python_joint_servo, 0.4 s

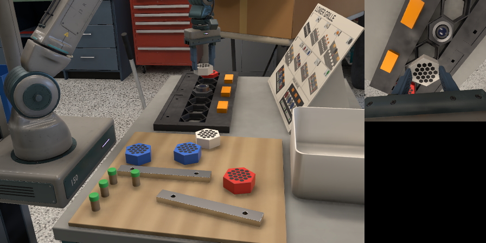R joints -44 33 11 85 -7 63 109, 413 440 921, 0 -1 -100, -79 -61 0, 53. Torso joints 426. Camera 624 -800 1276, -21 89 -41, 98 21 -5
arm.servo_j([-0.772, 0.579, 0.186, 1.485, -0.122, 1.095, 1.898])
arm.gripper.move(0.053)
torso.move(0.426)

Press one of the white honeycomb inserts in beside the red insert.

arm.servo_j([-0.838, 0.697, 0.158, 1.343, -0.119, 1.107, 2.016])
arm.gripper.move(0.043)
